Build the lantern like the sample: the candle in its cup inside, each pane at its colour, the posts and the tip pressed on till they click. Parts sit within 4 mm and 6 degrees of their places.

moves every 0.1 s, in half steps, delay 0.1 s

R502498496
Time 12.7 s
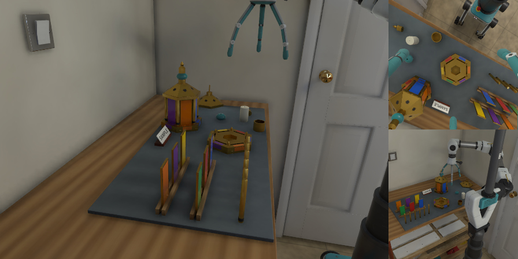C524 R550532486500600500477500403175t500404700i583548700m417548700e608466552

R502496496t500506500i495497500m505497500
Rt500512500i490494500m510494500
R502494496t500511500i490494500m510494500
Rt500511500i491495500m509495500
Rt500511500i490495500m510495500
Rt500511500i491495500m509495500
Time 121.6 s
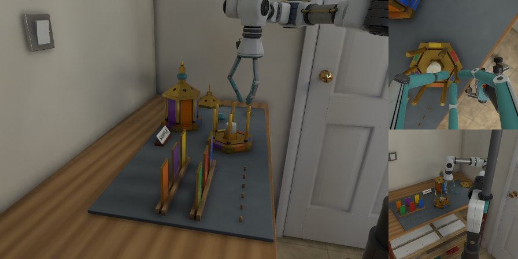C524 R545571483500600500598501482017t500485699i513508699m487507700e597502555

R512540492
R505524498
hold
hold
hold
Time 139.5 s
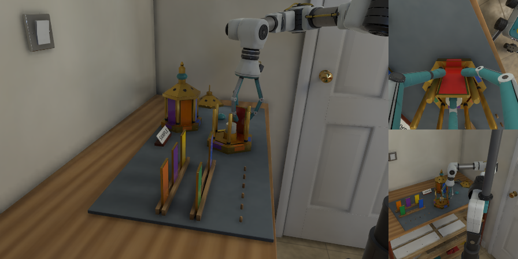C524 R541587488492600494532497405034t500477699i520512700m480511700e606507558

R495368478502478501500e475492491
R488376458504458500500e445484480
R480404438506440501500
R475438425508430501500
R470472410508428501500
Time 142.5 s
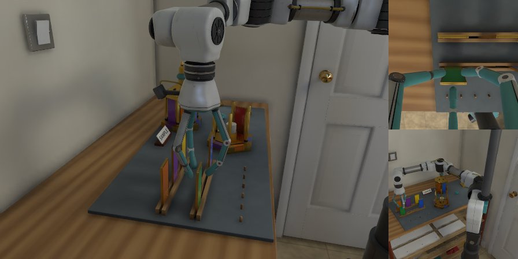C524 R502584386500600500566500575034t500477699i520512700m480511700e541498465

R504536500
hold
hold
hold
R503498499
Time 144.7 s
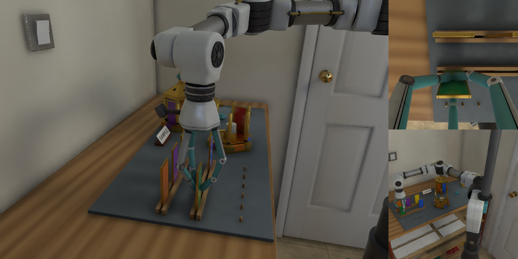C524 R502592385500600500566500575002t500493699i505501699m491505700e541502464

R499430517i492497497
R496414549
R490414585
R487426617499500497500
R487440632
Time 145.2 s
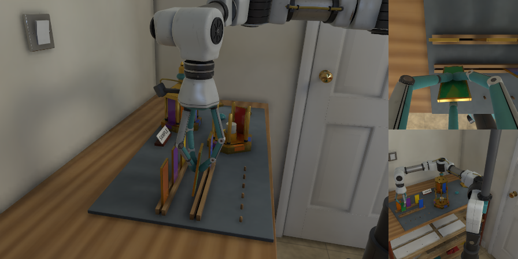C524 R501581391500600500566501575002t500493699i505501699m492505700e541496471

R488448639500500496500e522478617
R494450640
R500448641
R507450641502500496500i492498497m511492495
R513450642
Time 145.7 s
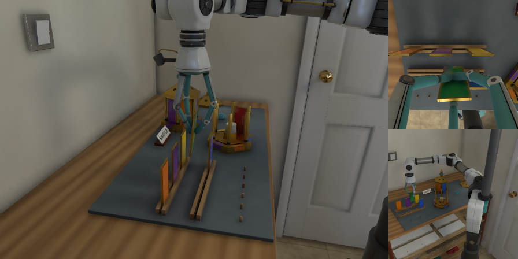C524 R499570419501600499566500575002t500493699i505501699m492505700e546492495

R520450641500500496500
R527450639
R534450638
R540450636499500497500
R545452634
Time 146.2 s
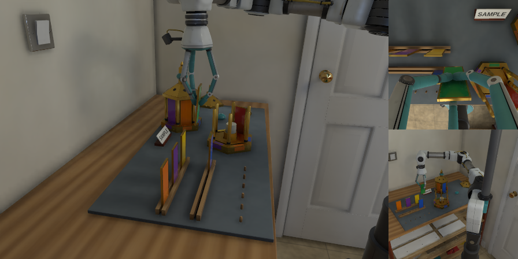C524 R503560448503600498566499575002t500493699i505501699m491505700e557491518

R551458635500500496500i492499497
R552486624
R546530608502500496500
R535578579502500496500
R521612547
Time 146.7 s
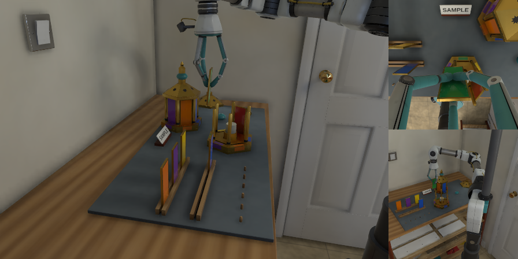C524 R512555474505600497566499575002t500493699i505501699m491505700e572494537

R515620520
R514610504
R519594497
R521576496
R520556496
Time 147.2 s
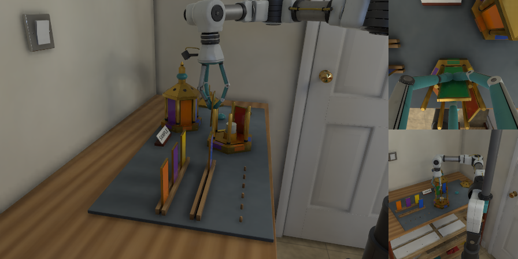C524 R515578480507600498566497575002t500493699i505501699m491505700e576499541

R512532497t500505499i492500498m512493495
R508512497
hold
hold
hold
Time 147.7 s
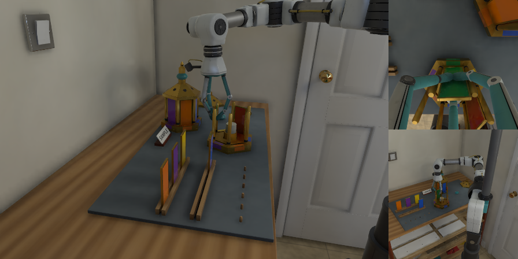C524 R517585479506600498566497575002t500493699i505502699m492505700e577501542

R503496497500504500500
R503498497500506500500
R503500497
R503504497
R503508497
R503512499
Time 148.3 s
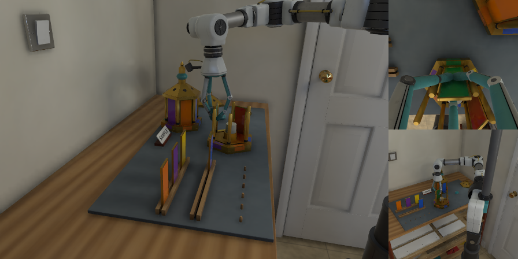C524 R517586479506600498568497573002t500493699i505502699m492505700e577501542

R503514499
R503514499
R504514500
R504510500
R504506500e497496501
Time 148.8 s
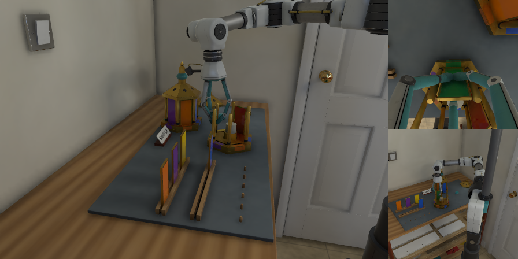C524 R517589479506600498568497573002t500493699i505502699m492505700e576501541

Re499494502
hold
R503498499
hold
hold
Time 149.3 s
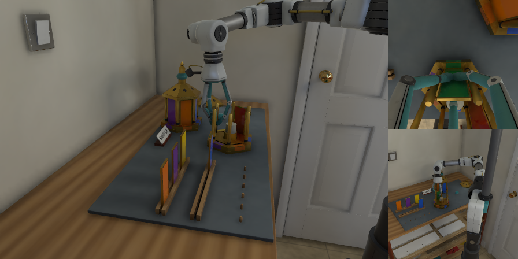C524 R518590479506600498568497573002t500493699i505502699m492505700e576500541

Rt500502499i496500499m506496497
Rt500499500i500500501m500500501
Ri501501500m499500500
Rt500498500i501501500m499501500
Rt500498500i502501499m499501499
Rt500497500i503502500m498501500
Rt500492500i508506500m494503499
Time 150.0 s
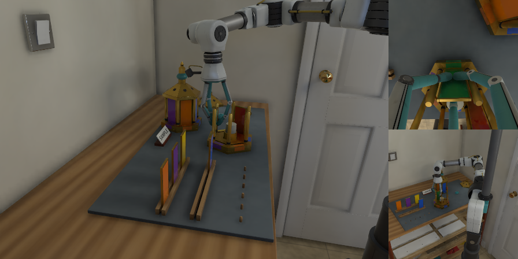C524 R518590479506600498568497573007t500491699i507503699m489507700e576500541

Rt500487500i512508500m490505499
Rm493504499
Rm496502500
hold
hold
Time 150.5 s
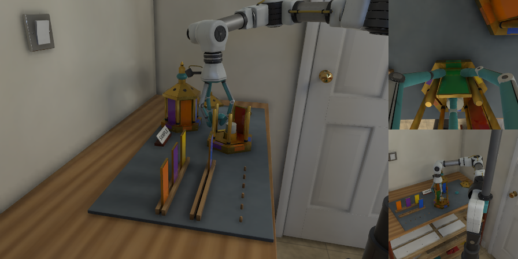C524 R518590479506600498568497573034t500477699i520511699m480512699e576500541

R503484499
R503458499
R502424496
R501392494
R495380478
R486384454501500503500
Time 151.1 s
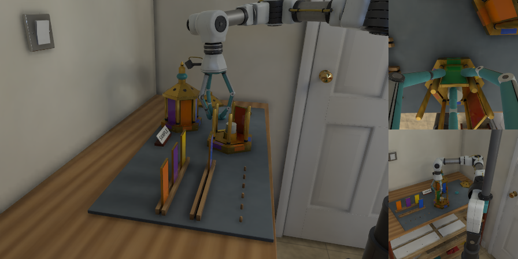C524 R517581479506600498568497573034t500477699i520511699m480512699e577499542

R473410429
R463444407501498503500e437470436
R457476395501498503500
R455496390
R455508390500498504500
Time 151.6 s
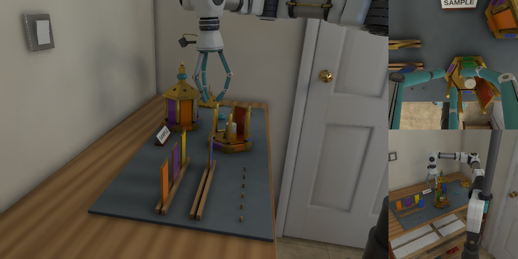C524 R511565466505600498568498574034t500477699i520511699m480512699e568494533

R457514391
R457514391500500504500
R457514391500500504500
R457514391
R457516391500498504500e453498400
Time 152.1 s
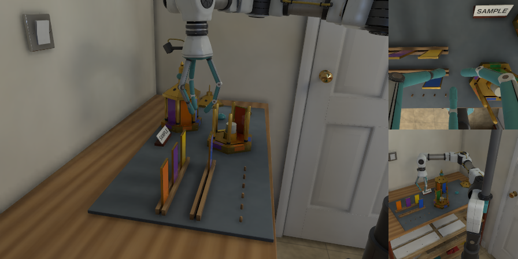C524 R502568444503600499567499574034t500477699i520511699m480512699e554492515

R457516391
R455514390502498505500
R456516393
R458522398
R469538418500500504500
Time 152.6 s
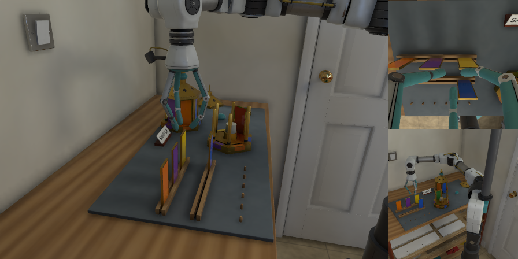C524 R492571422501600500566499575034t500477699i520511699m480512699e545492493

R482556448
R495572478
R500580496
R502576501
R503564499
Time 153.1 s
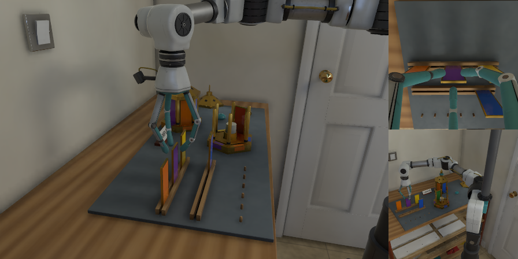C524 R487583412500600500566500575034t500477699i520511699m480512699e542498481

R503546499
hold
R504510500
hold
hold
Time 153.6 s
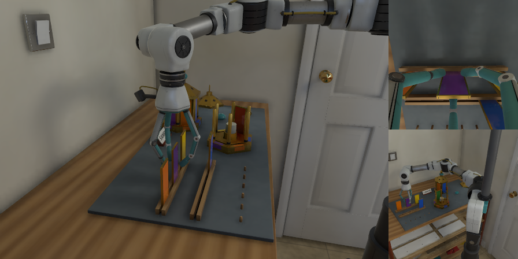C524 R487592412500600500566500575034t500477699i520511699m480512699e542502480

hold
R503496499t500502500i498499500m502499500
Rt500504500i496498500m504498500
R504496500m504498500
Rt500504500i496498500m504498500
Rt500504500i497498500m504497500
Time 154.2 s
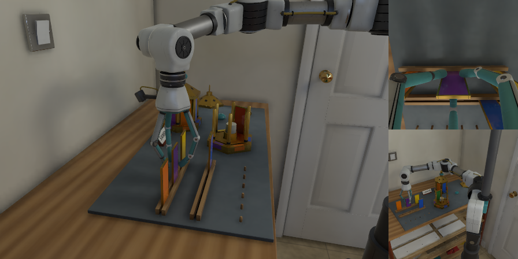C524 R487592412500600500566500575026t500480699i517509699m483510699e542502480

Rt500504500i497498500m504497500
Rt500504500i497498500m504497500
Rt500504500i497498500m504498500
Rt500504500i497498500m504498500
Rt500504500i496498500m504498500
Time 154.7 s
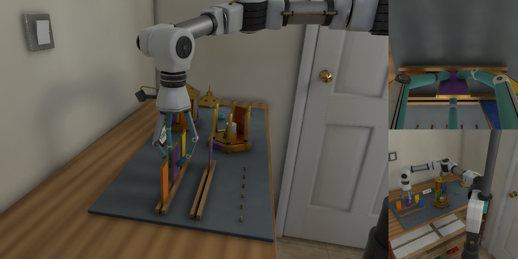C524 R487592412500600500566500575013t500487699i512506699m489506699e542502481

Rt500504500m504498500
Rt500499500i496498500m500500499
Ri496498500m500500499
Ri496498500
Rt500502500i498499499m503498499
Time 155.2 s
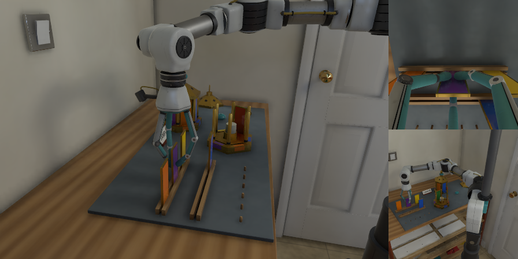C524 R487592412500600500566500575008t500489699i508504700m490506700e542502481

Rt500507498i493497497m509495497
Ri492496496m510495496
Rt500506498m510495497
R503492497
R503470499i493498498m509494497
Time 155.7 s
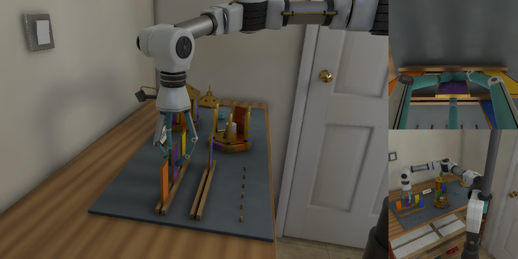C524 R487592412500600500566500575003t500492698i505501698m491505699e542502481

R503440499500498500500t500504499
R503404499500490500500m509494496
R504380500501480498500
R508368506502468496500e505442504
R513370515503458497500
